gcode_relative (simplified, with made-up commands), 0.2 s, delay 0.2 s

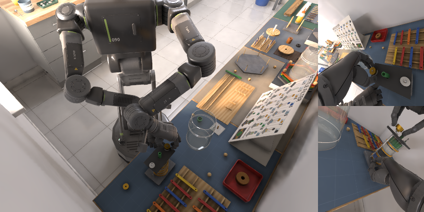R 438 107 10, 20 3 -98, 97 14 20, 0, tips 32 78 95, 29 110 121, 6 40 64, -10 37 59, -22 37 54. L 517 144 170, 0 -1 -100, -5 -100 1, 28, tips 15 -25 124, 24 -68 125, 7 -69 125, -10 -40 61, -22 -40 55. Base. Camera 865 92 893, -61 4 -79, 9 100 -2

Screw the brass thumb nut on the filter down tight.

T2 G91 G1 X0.0 Y0.0 Z0.0 A-0.2 B-0.1 C1.2 S29.0
T2 M100 (ring) 0.2 0.0 1.1
